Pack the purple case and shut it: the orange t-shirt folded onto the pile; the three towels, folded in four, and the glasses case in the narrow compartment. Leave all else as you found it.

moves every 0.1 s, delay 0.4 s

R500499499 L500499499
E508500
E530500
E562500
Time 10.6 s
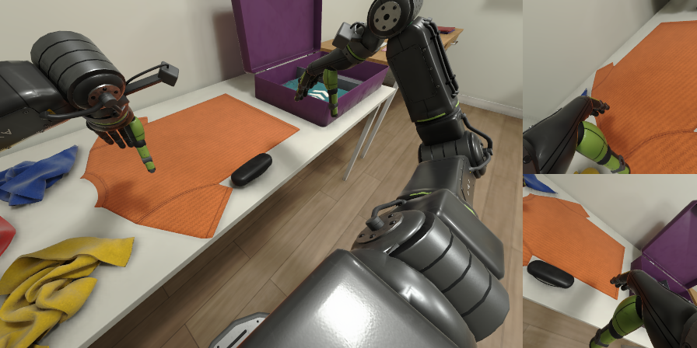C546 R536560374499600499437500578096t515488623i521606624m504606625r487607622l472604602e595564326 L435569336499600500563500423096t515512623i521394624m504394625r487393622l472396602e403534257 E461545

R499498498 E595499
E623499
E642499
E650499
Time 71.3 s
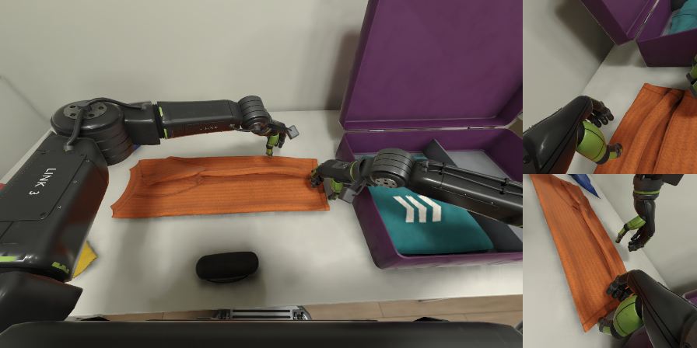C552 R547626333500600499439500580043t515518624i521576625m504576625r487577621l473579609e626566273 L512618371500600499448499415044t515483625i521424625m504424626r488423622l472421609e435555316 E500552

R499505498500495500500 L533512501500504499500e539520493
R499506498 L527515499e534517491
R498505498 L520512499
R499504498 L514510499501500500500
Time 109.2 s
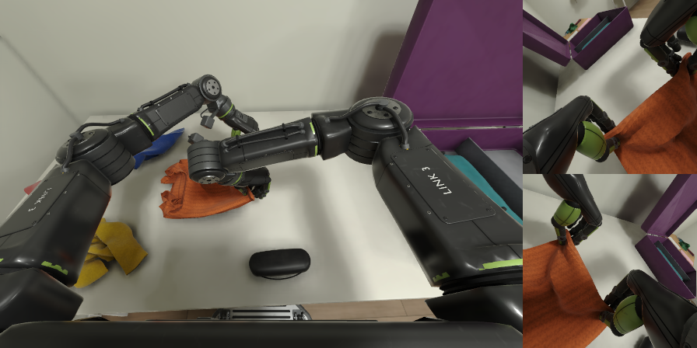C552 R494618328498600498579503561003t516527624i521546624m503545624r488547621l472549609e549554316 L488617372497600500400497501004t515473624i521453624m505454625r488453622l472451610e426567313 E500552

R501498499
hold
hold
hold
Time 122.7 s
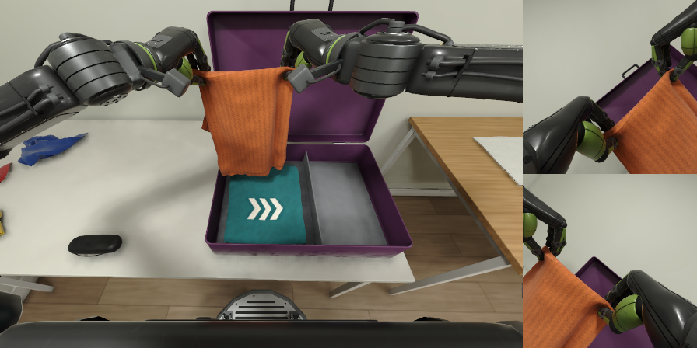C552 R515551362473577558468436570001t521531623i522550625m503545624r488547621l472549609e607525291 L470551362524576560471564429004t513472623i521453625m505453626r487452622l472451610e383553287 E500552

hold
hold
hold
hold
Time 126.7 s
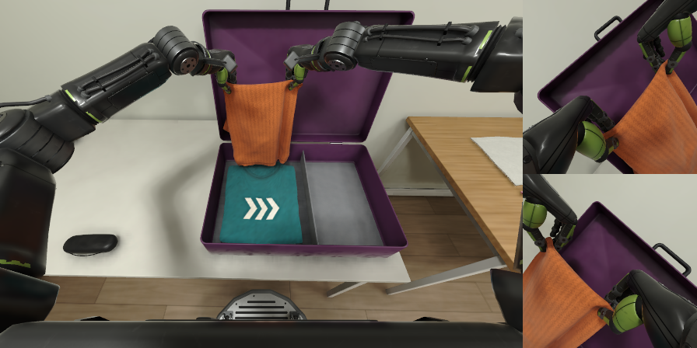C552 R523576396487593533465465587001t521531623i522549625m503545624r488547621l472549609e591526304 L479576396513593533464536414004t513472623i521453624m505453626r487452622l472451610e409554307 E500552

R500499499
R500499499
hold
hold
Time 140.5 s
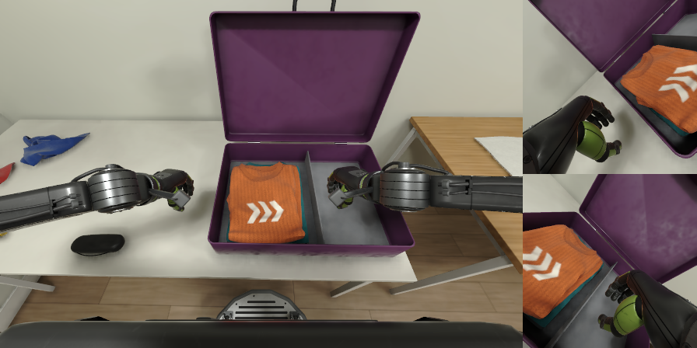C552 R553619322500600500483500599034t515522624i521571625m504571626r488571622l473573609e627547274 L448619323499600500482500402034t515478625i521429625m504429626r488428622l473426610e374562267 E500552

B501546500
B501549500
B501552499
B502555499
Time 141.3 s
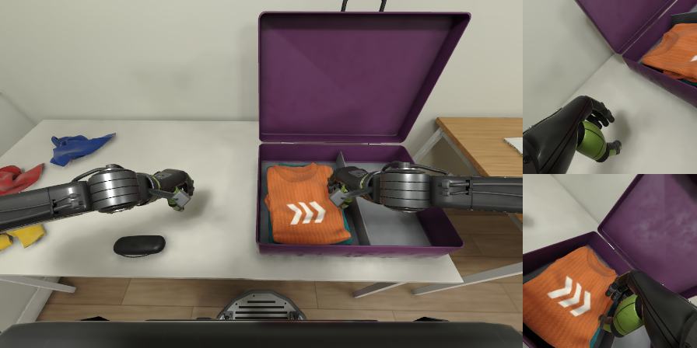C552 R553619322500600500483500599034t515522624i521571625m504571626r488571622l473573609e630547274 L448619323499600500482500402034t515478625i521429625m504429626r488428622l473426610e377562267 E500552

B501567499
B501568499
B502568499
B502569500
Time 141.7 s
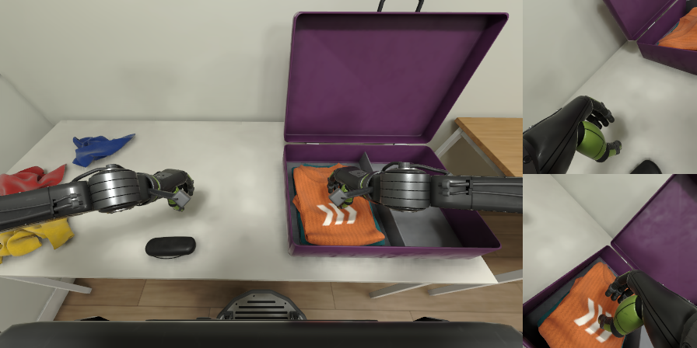C552 R553619322500600500483500599034t515522624i521571625m504571626r488571622l473573609e627547274 L448619323500600500482500402034t515478625i521429625m504429626r488428622l473426610e374563267 E500552

B502569500
B502569499
B502567499
B502569499
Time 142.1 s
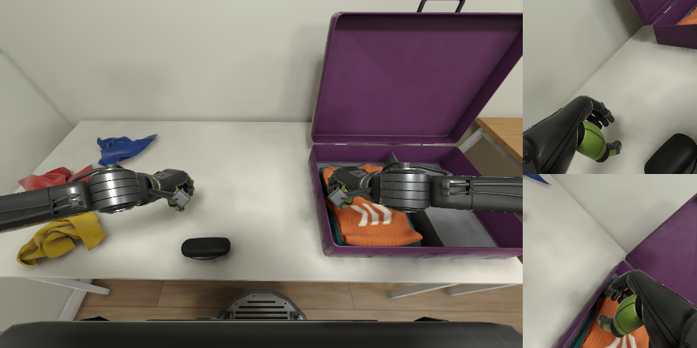C552 R553619322500600500483500599034t515522624i521571625m504571626r488571622l473573609e631547274 L448619323500600500482500402034t515478625i521429625m504429626r488428622l473426610e378563267 E500552

B502566500
B502564500
B501562500
B501560499
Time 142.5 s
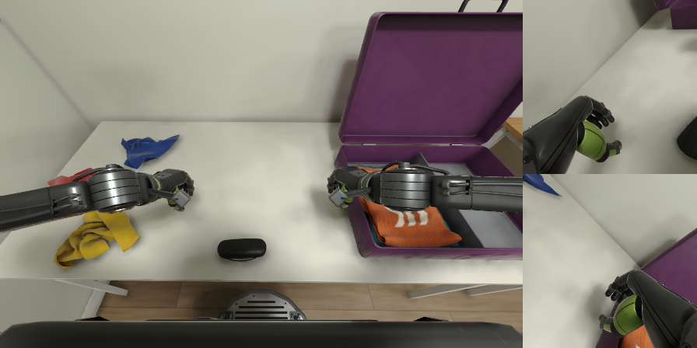C552 R553619322500600500483500599034t515522624i521571625m504571626r488571622l473573609e631547274 L448619323500600500482500402034t515478625i521429625m504429626r488428622l473426610e377563267 E500552

B502557499
B502554499
B501550500
B501546500
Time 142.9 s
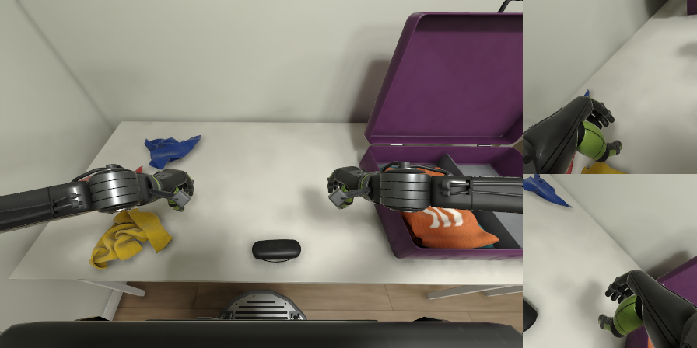C552 R553619322500600500483500599034t515522624i521571625m504571626r488571622l473573609e631547274 L448619323500600500482500402034t515478625i521429625m504429626r488428622l473426610e377562267 E500552

B501543500
B501539499
B501535499
B501530500
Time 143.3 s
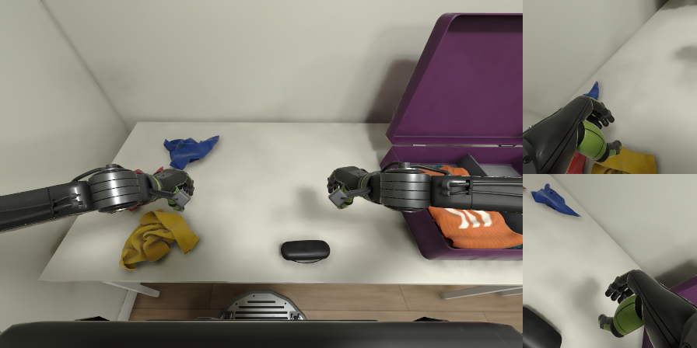C552 R553619322500600500483500599034t515522624i521571625m504571626r488571622l473573609e630547274 L448619323500600500482500402034t515478625i521429625m504429626r488428622l473426610e377562267 E500552

B501526500
B501521500
B500516500
B500511500
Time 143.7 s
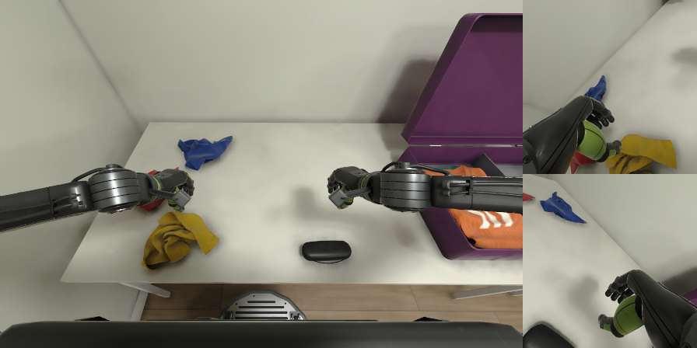C552 R553619322500600500483500599034t515522624i521571625m504571626r488571622l473573609e629547274 L448619323500600500482500402034t515478625i521429625m504429626r488428622l473426610e376563267 E500552

B500506500
hold
hold
hold
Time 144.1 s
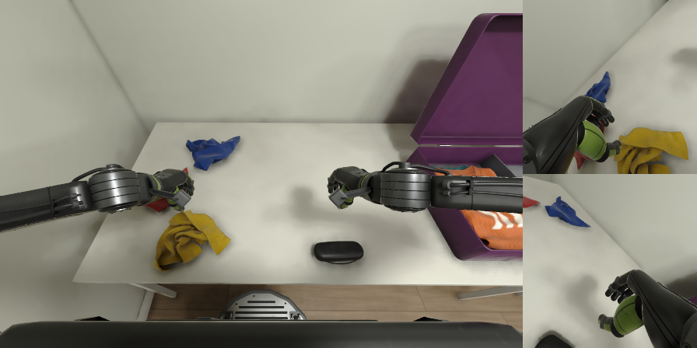C552 R553619322500600500483500599034t515522624i521571625m504571626r488571622l473573609e628547274 L449619323500600500482500402034t515478625i521429625m504429626r488428622l473426610e375563267 E500552

hold
hold
L504504494500498500500t500504500i500495501m500495500r500495500l500495500
L510509489500496500500t500505500
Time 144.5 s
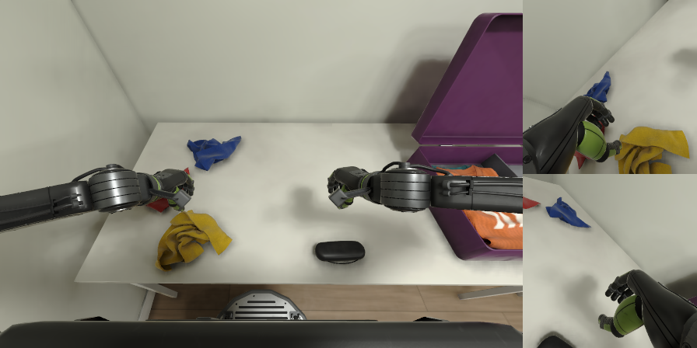C552 R553619322500600500483500599034t515522624i521571625m504571626r488571622l473573609e627547274 L448619323500600500482500402034t515478625i521429625m504429626r488428622l473426610e374563268 E500552

L515515485500494500500i500496500
L518520483501493500500
L519525481501492500500
L518528480500491500500
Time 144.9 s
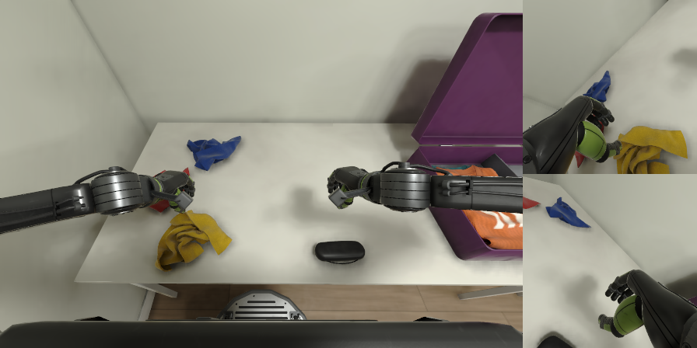C552 R553619322500600500483500599034t515522624i521571625m504571626r488571622l473573609e627547274 L450620321500600500484500401039t515480625i521426626m504426626r488426622l473424610e374563268 E500552

L517530481500490500500
L515530483500490500500
L513532484500492500500e520528508
L510532487501493500500
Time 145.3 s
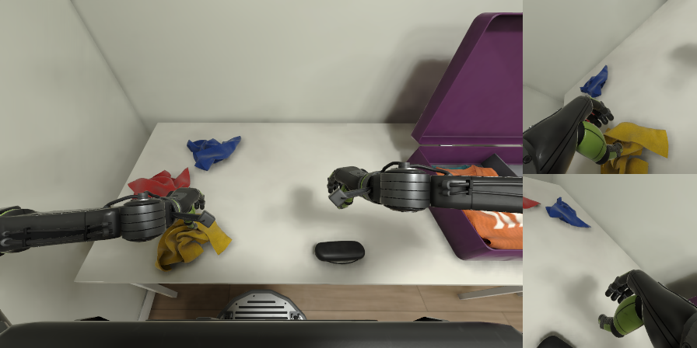C552 R553619322500600500483500599034t515522624i521571625m504571626r488571622l473573609e627547274 L456628315500600500493500400044t515483625i521424625m504424626r488423622l473422610e379572274 E500552

L508531489501495500500
L506529491500497500500
L504524493
L503517495500499500500
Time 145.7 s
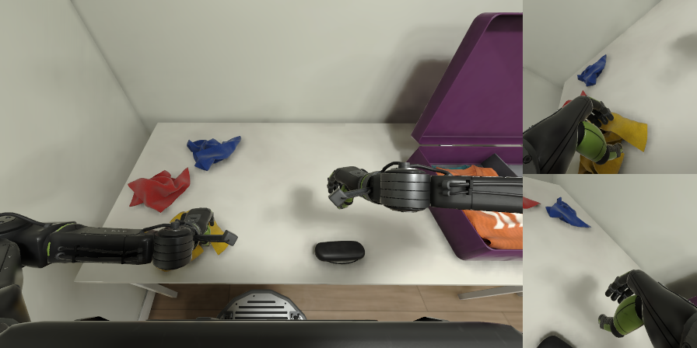C552 R553619322500600500483500599034t515522624i521571625m504571626r488571622l473573609e627547274 L463644308500600500508500400044t515483625i521424625m504424626r488423622l473422610e388586279 E500552

L501508497
hold
hold
hold
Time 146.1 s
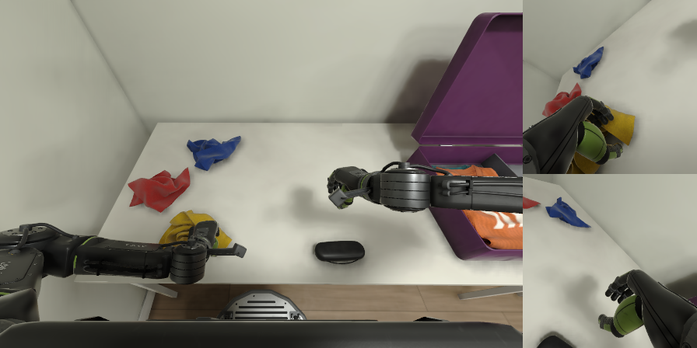C552 R553619322500600500483500599034t515522624i521571625m504571626r488571622l473573609e627547274 L465655305500600500512500401044t515483625i521424625m504424626r488423622l473422610e392594278 E500552

hold
hold
hold
L499499500
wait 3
L501501499501500500500
L501504499503500500500
L501507498504500500500e504504501
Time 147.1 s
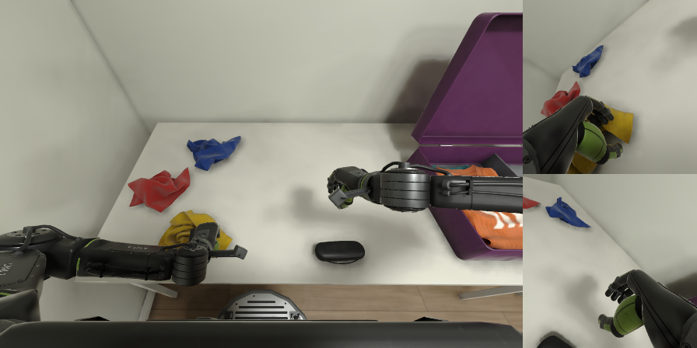C552 R553619322500600500483500599034t515522624i521571625m504571626r488571622l473573609e627547274 L465657304500600500513500401044t515483625i521424625m504424626r488423622l473422610e393595277 E500552

L501509498504500501500
L501510499505500501500
L501511498504500500500
L500511498502500500500
L500510499
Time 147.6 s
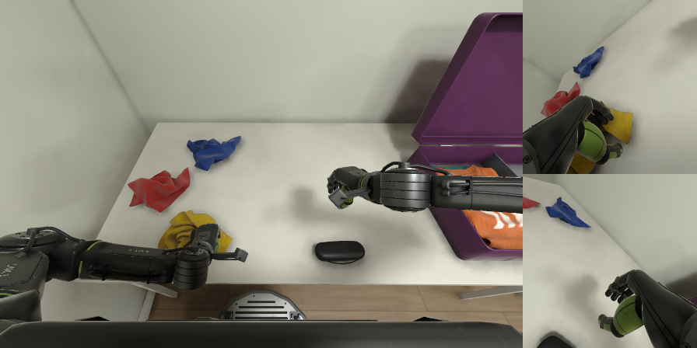C552 R553619322500600500483500599034t515522624i521571625m504571626r488571622l473573609e627547274 L466658304500600503513503401044t515483625i521424625m504424626r488423622l473422610e394596277 E500552

L500508499
L500506498
L500506498r500499500
hold
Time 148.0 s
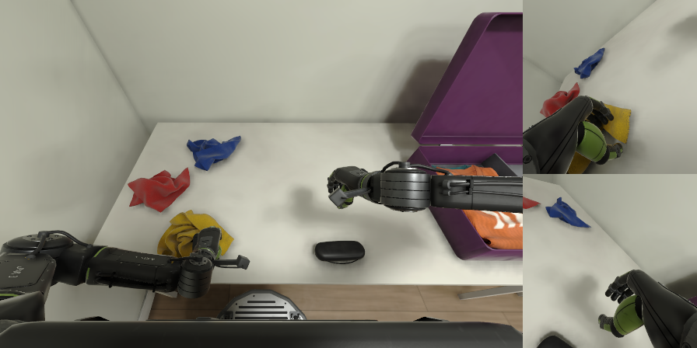C552 R553619322500600500483500599034t515522624i521571625m504571626r488571622l473573609e627547274 L466663304499600509513509401044t515483625i521424625m504424626r488423622l473422610e396599276 E500552

Lm500499501
hold
hold
Lt500494499i500504500m500504501r500504500l500503500
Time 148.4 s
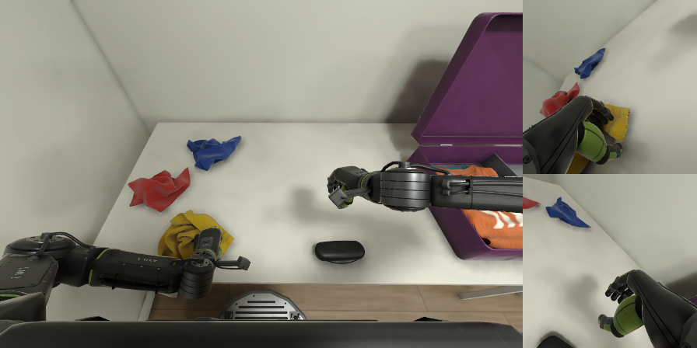C552 R553619323500600500483500599034t515522624i521571625m504571626r488571622l473573609e627547274 L466664305499599510513510401044t515483625i521424625m504424625r487424621l473422610e396600276 E500552

Lt500494500
Li500505500r500505500
Lt500496500i500505500m500504501r500505500l500503500
Lt500496500i500505500m500504501
Lt500496500i500505500m500504501r500505500l500503500
Lt500496500i500506500m500499501r500505500l500503500
Lt500496500i500506500l500504500
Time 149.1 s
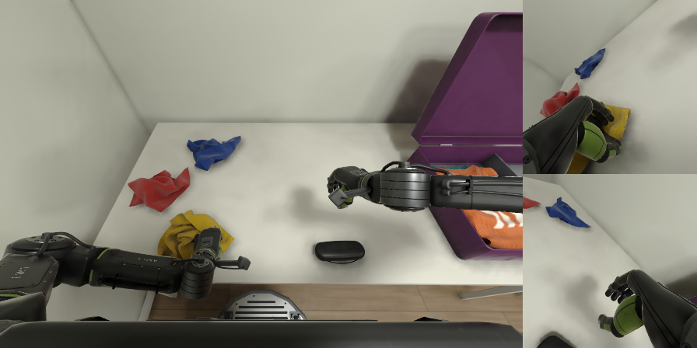C552 R553619322500600500483500599034t515522624i521571625m504571626r488571622l473573609e627547274 L466664305498599511513511401037t515478624i521426625m504426625r487426621l473424610e396600276 E500552

Lt500496500i501507500r500505500l500505500
Lt500496500i501503499r500505500l500505500
Lt500496500r500505500l500506500
Lt500496500i500502499r500505500l500506500
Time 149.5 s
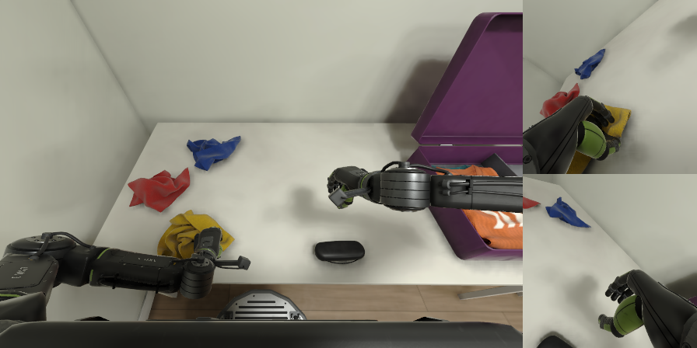C552 R553619322500600500483500599034t515522624i521571625m504571626r488571622l473573609e627547274 L466664306499599511513511401029t515473625i520430626m504429625r487432621l473428610e396600276 E500552

Lt500496500r500505500l500506500
Lt500496500i500502500r500505500l500506499
Lt500496500r500505500l500506499
Lt500496500r500505500l500506500
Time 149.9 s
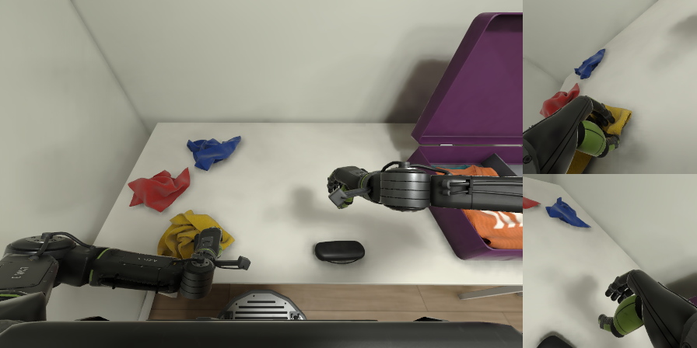C552 R553619322500600500483500599034t515522624i521571625m504571626r488571622l473573609e627547274 L466664305499599511513511401024t515468625i521430626m504428625r487438621l472434610e396600276 E500552

Lt500496500r500505500
Lt499495500r500505500l500505500
Lt499495500r500505500l501506500
Lt500494500r500504500
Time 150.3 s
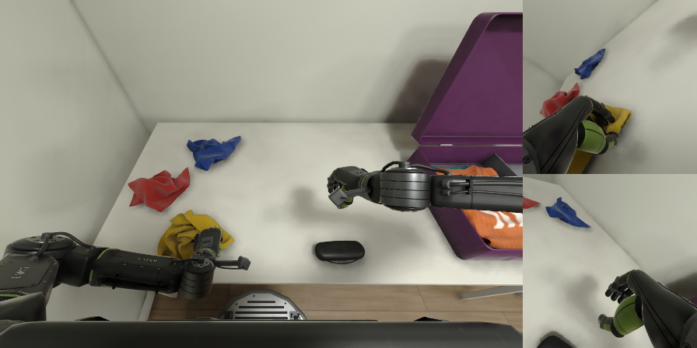C552 R553619322500600500483500599034t515522624i521571625m504571626r488571622l473573609e627547274 L466664305499599511513511401020t515463625i521430626m504428625r487444622l472442609e396600276 E500552

hold
Li500503499r500497500l499498500
Lt501485494i500513497m500505499r500485500l500484500
Lt503472486i499520495m500509498
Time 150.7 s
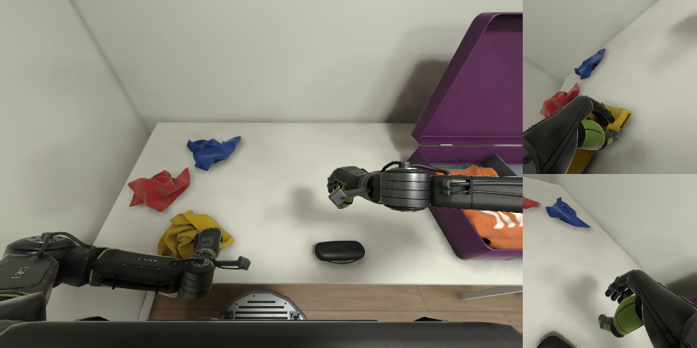C552 R553619322500600500483500599034t515522624i521571625m504571626r488571622l473573609e627547274 L466664305499599511513511401016t515459625i521430626m504427625r487449622l472448609e396600276 E500552

Lt505465479i499525492m501512497
Lt505469481
hold
hold
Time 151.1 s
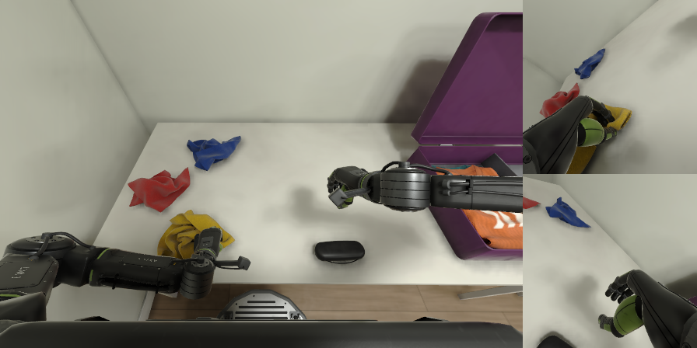C552 R553619322500600500483500599034t515522624i521571625m504571626r488571622l473573609e627547274 L466664305499599511513511401007t515452624i521431625m504428624r487447622l472447610e396600276 E500552

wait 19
L499501497
L499495498
L500489499
L500482501m500507498
L501477503e498491507
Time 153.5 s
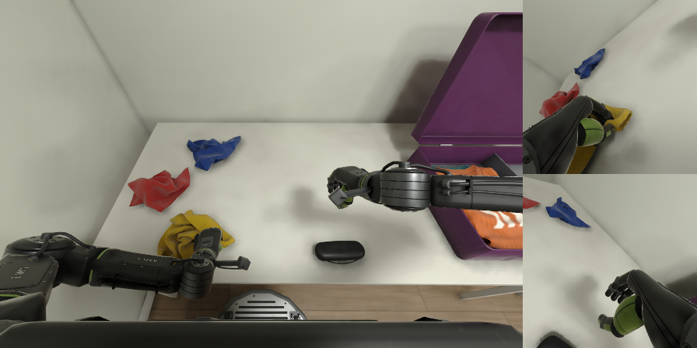C552 R553619322500600500483500599034t515522624i521571625m504571626r488571622l473573609e627547274 L466664305499599510513510401000t516447622i521432625m505432623r487439621l473435610e396600276 E500552

L501476504e499490509
L501476505
L500476506
L501476507
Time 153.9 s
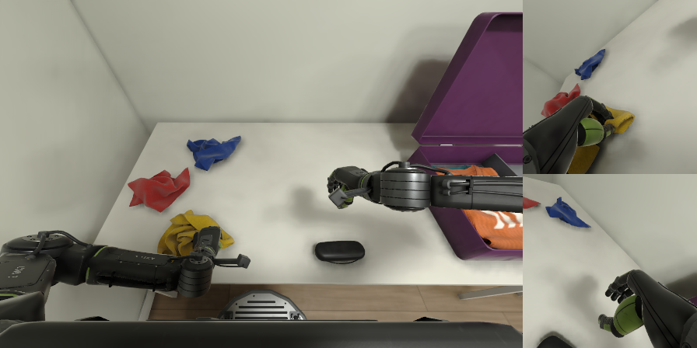C552 R553619322500600500483500599034t515522624i521571625m504571626r488571622l473573609e627547274 L466660305499600509513509401000t516446622i521432625m504433624r487438622l473435610e395598276 E500552

L501477507
L502478507
L501481507
L501485506e501492508
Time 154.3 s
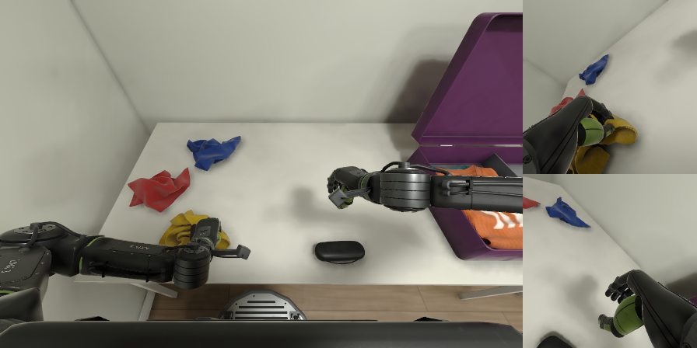C552 R553619322500600500483500599034t515522624i521571625m504571626r488571622l473573609e627547274 L467652307499600509513509401000t516446622i521432625m504433624r487438622l473435610e395595280 E500552

L500489504
L500494502
hold
hold
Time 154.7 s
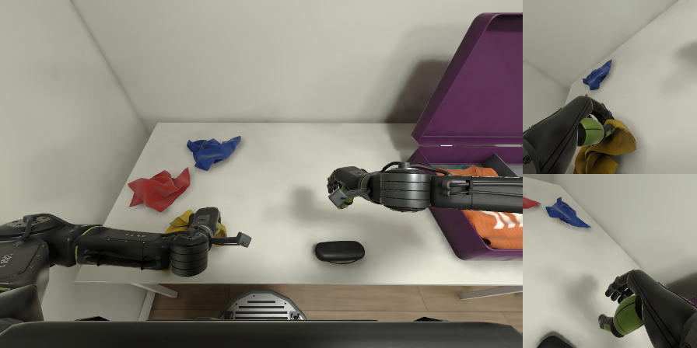C552 R553619322500600500483500599034t515522624i521571625m504571626r488571622l473573609e627547274 L468641311499600509513509401000t516446622i521432625m504433624r487437622l473435610e395592282 E500552

hold
hold
L500492503502501500500
L500484508503503500500
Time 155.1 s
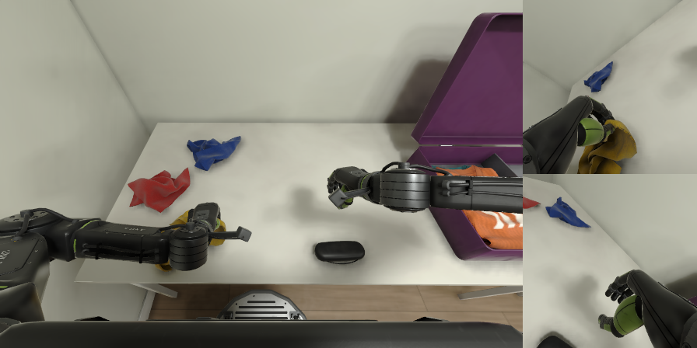C552 R553619322500600500483500599034t515522624i521571625m504571626r488571622l473573609e627547274 L468639312499600509513509401000t516446622i521432625m504433624r487437622l473435610e395590284 E500552

L500476513505505500500
L500470516507506500500
L500465518508507500500e493480506
L500463519508507500500t504471482e492477507
L501462520508507500500e492477505
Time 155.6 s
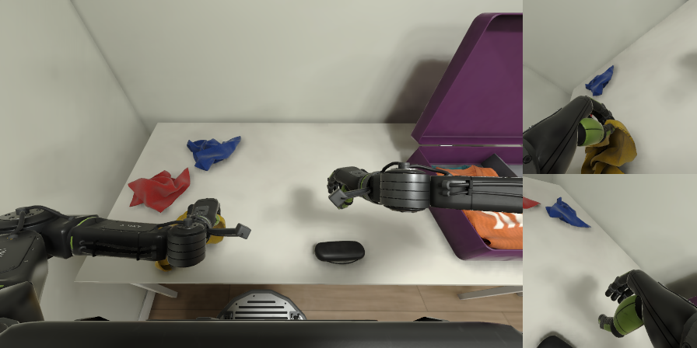C552 R553619322500600500483500599034t515522624i521571625m504571626r488571622l473573609e627547274 L468636314499599511511511401000t516446622i521432625m504433624r487437622l473435610e394589285 E500552

L502462520508508500500
L501461520508508499500t504470482i499524492m500507498r500501500l500501500
L501461519508509499500
L502461518509509498500
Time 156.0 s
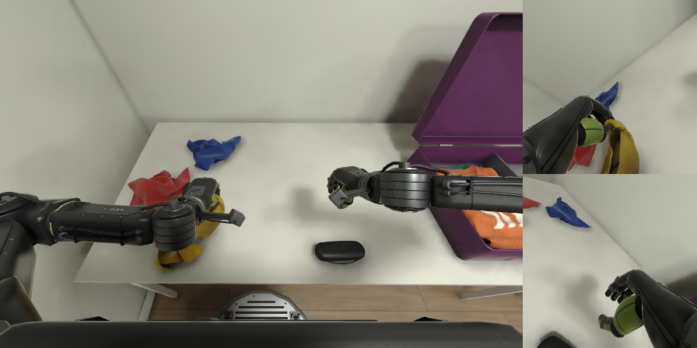C552 R553619322500600500483500599034t515522624i521571625m504571626r488571622l473573609e627547274 L468622322500598522501522402000t516446622i521432625m504433624r487437622l473435610e391581287 E500552

L502461518509509497500i498525492m500508498l500501500e489479494
L503461518508510497500e491479494
L503460518508510498500e491481494
L504460518509510498500t504471481i498526491r500501500l500501500e494483495
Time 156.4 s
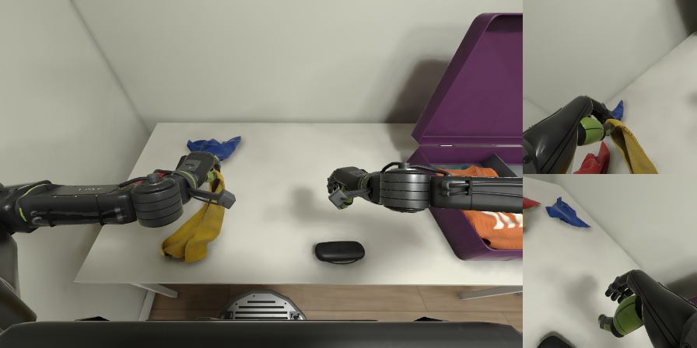C552 R553619322500600500483500599034t515522624i521571625m504571626r488571622l473573609e627547274 L469606331504594533490533406000t516445622i522432626m504434624r487438622l473436610e388572287 E500552

L504461518509510497500
L504460517508510497500
L504460517508509497500
L504460517508509497500
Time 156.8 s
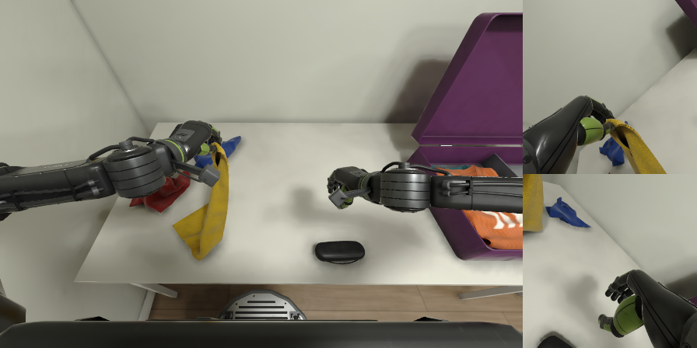C552 R553619322500600500483500599034t515522624i521571625m504571626r488571622l473573609e627547274 L471589340512590543478545413000t516445622i522431626m503435624r487438622l473437609e384564285 E500552

L503461516508509496500
L503460516508509495500
L504460516508508495500e500488502
L504460516508508495500
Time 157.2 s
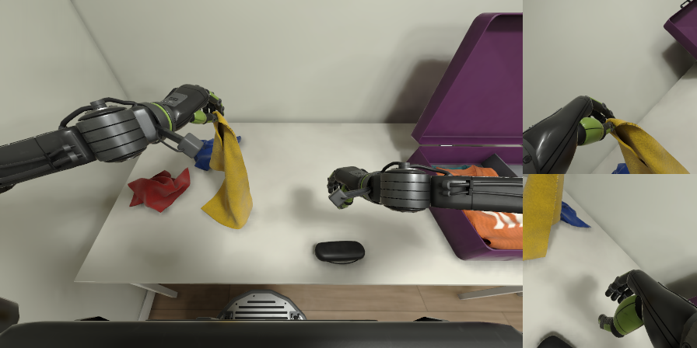C552 R553619322500600500483500599034t515522624i521571625m504571626r488571622l473573609e627547274 L474570349524582552467557425000t517444621i524431626m503436624r487439622l473438609e382558283 E500552

L504461515507509495500
L504463514507508495500
L504466512507507496500
L503474509505505497500m501506498
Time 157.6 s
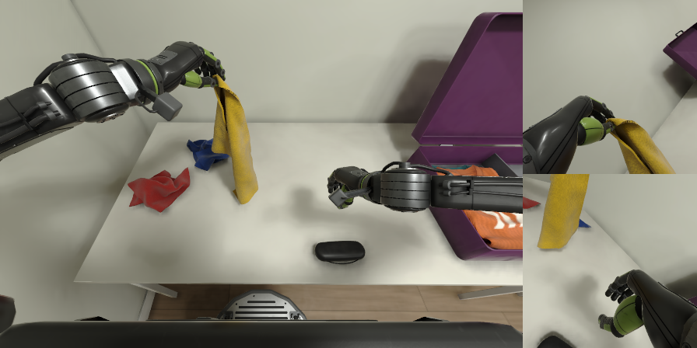C552 R553619322500600500483500599034t515522624i521571625m504571626r488571622l473573609e627547274 L475554356534575556462566435000t518444621i524431626m503436624r487439622l473438609e382553283 E500552

L501481506504504497500
L501490503
hold
hold
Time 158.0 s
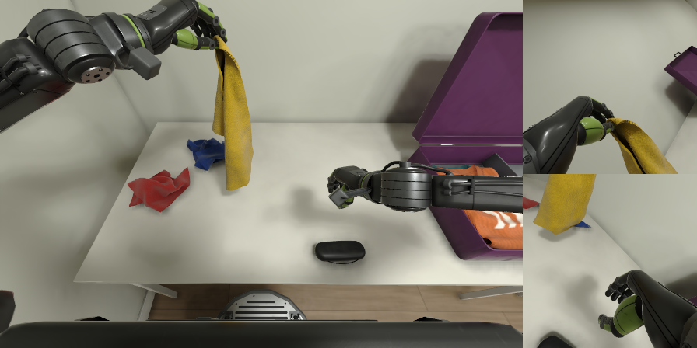C552 R553618322500600500483500599034t515522624i521571625m504571626r488571622l473573609e627547274 L478537363546566559459575448000t518443621i524431626m503436624r487439622l473438609e383548285 E500552

hold
hold
hold
L500499498
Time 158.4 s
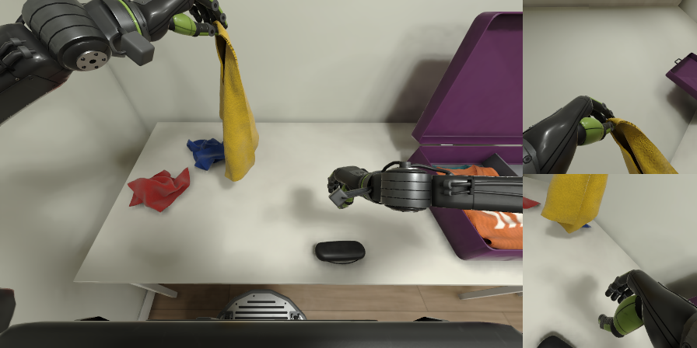C552 R553618322500600500483500599034t515522624i521571625m504571626r488571622l473573609e627547274 L478533364549564559460577450000t518443621i524431626m504437624r487439622l473438609e384547286 E500552

L500499497
hold
hold
hold
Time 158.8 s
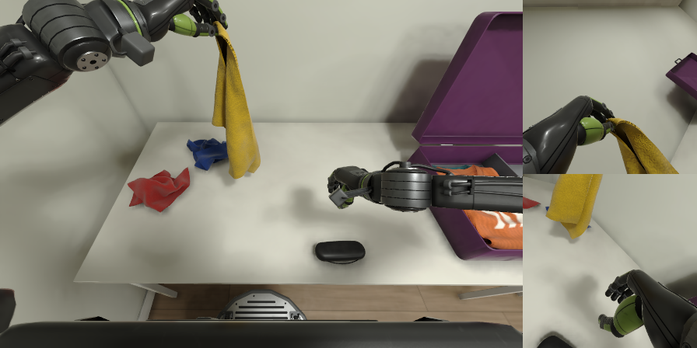C552 R553618322500600500483500599034t515522624i521571625m504571626r488571622l473573609e627547274 L478534364549564559460577450000t518443621i524431626m504437624r487439622l473438609e384547286 E500552

hold
hold
hold
hold
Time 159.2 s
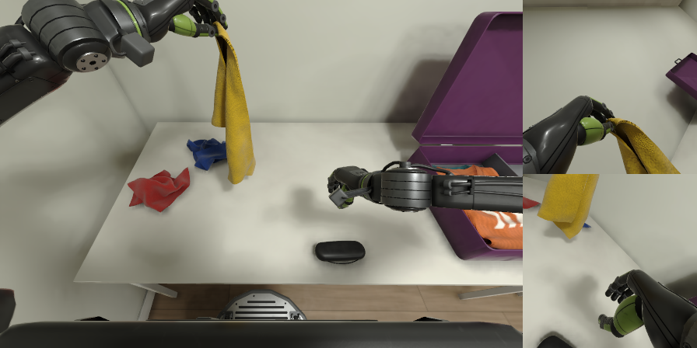C552 R553618322500600500483500599034t515522624i521571625m504571626r488571622l473573609e627547274 L478534364549564559460577450000t518443621i524431626m504437624r487439622l473438609e384547286 E500552

hold
hold
hold
hold
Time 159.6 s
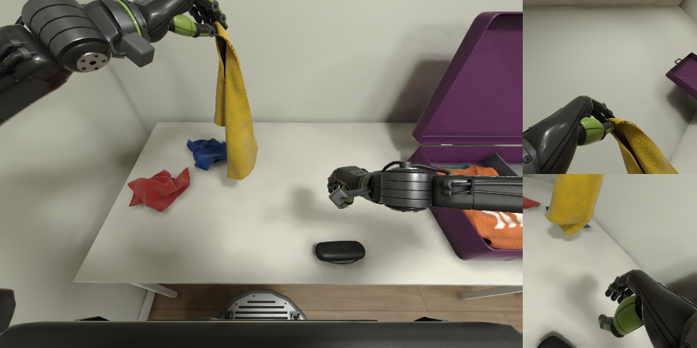C552 R553618322500600500483500599034t515522624i521571625m504571626r488571622l473573609e627547274 L478534364549564559460577450000t518443621i524431626m504437624r487439622l473438609e384547286 E500552

hold
hold
hold
hold
